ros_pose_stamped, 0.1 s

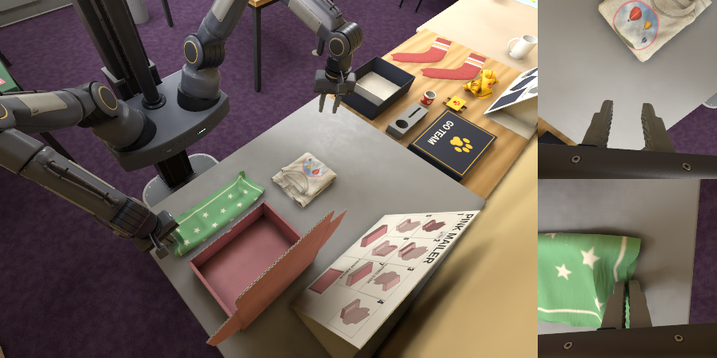R 446 -254 15, 0 18 -98, 0 -98 -18, 4. L 508 343 212, 0 0 -100, -77 -64 0, 31. Base. Camera 867 -265 832, -39 39 -83, 68 73 2
right_pose: {position: {x: 0.4456, y: -0.2540, z: 0.0148}, orientation: {x: -0.996, y: -0.001, z: -0.002, w: 0.089}}
right_gripper: {position: 0.0040}
left_pose: {position: {x: 0.5076, y: 0.3432, z: 0.2119}, orientation: {x: -0.906, y: 0.424, z: 0.002, w: 0.002}}
left_gripper: {position: 0.0315}
base: {forward: 0.0000, left: 0.0000, turn_left: 0.000}

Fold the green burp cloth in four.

right_pose: {position: {x: 0.4453, y: -0.2536, z: 0.0117}, orientation: {x: -0.996, y: -0.001, z: -0.001, w: 0.088}}
right_gripper: {position: 0.0000}
left_pose: {position: {x: 0.5076, y: 0.3430, z: 0.2120}, orientation: {x: -0.906, y: 0.424, z: 0.002, w: 0.002}}
base: {forward: -0.0001, left: -0.0002, turn_left: 0.000}
